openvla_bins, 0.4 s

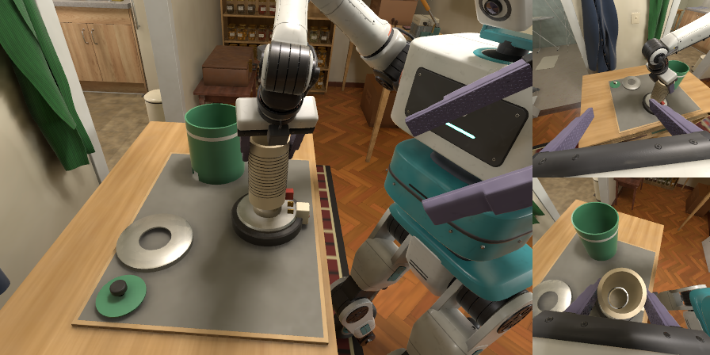R 3 -51 657, -9 36 93, 99 -6 12, 81. L 163 -18 319, -75 37 54, 21 -65 73, 128. Camera 1380, 2 -81 -59

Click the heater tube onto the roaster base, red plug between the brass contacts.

129 130 131 127 140 137 142 128 128 128 128 128 128 255
